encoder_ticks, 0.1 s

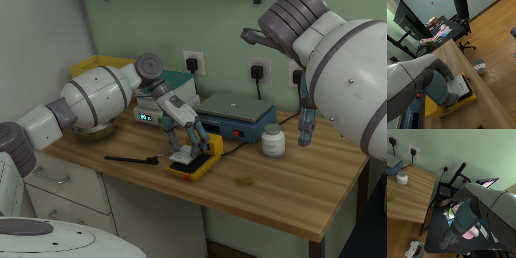R joints 146 21 -74 94 -105 101 -110, 745 67 324, 0 0 -100, 100 0 0, 119, tips 21 -14 152, 30 130 154, 6 130 155. L joints -43 111 85 69 127 -85 -73, 751 567 72, 0 0 -100, -29 96 0, 47, tips 21 -26 153, 30 -91 155, 6 -95 155. Torso joints 284. Camera 124 -380 734, 51 72 -47, 77 -62 -13
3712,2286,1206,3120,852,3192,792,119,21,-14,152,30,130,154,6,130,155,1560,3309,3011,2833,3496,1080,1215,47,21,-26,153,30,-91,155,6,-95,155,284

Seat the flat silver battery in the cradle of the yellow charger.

3712,2287,1206,3120,852,3193,793,119,21,-14,152,30,130,154,6,130,155,1556,3315,3007,2824,3495,1077,1205,32,23,-40,150,30,-83,153,6,-88,153,284
